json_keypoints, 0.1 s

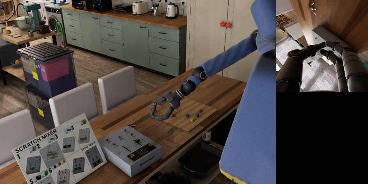R 722 -110 168, 47 63 -62, -80 0 -60, 7, tips 0 -17 176, 15 19 178, -15 4 176. Base. Camera -264 1044 1087, 62 -64 -45, -74 -68 -5
{"arm": {"points": [666.1, -185.9, 242.4, 733.1, -110.4, 176.2, 711.8, -110.4, 160.1], "thumb": [0.0, -17.5, 176.0], "index": [15.2, 19.4, 178.5], "middle": [-15.2, 4.0, 176.1]}, "base": [0.0, 0.0, 0.000]}

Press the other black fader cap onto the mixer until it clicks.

{"arm": {"points": [674.7, -125.1, 254.6, 726.7, -52.2, 174.2, 710.8, -56.3, 162.7], "thumb": [0.0, -12.7, 174.4], "index": [15.2, 10.5, 175.5], "middle": [-15.2, 3.9, 176.1]}}
